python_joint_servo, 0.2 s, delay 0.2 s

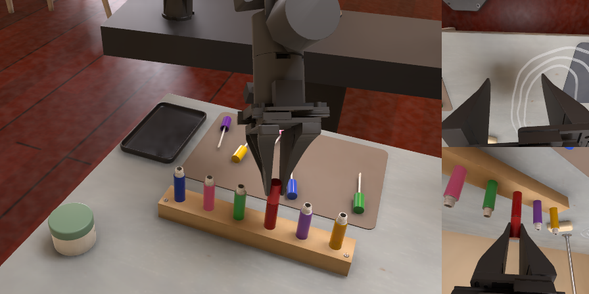R joints 29 48 68 26 97 9, 576 -35 89, 60 18 -78, -29 96 0, 14. L joints 1 27 93 61 92 -1, 398 300 103, 0 4 -100, 3 100 4, 75. Camera 1019 -23 471, -79 -14 -60, -20 98 4
right.servo_j([0.501, 0.831, 1.183, 0.457, 1.700, 0.165])
right.gripper.move(0.014)
left.servo_j([0.021, 0.468, 1.618, 1.057, 1.610, -0.014])
left.gripper.move(0.075)

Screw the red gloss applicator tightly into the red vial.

right.servo_j([0.567, 0.960, 0.927, 0.722, 2.028, 0.646])
right.gripper.move(0.012)
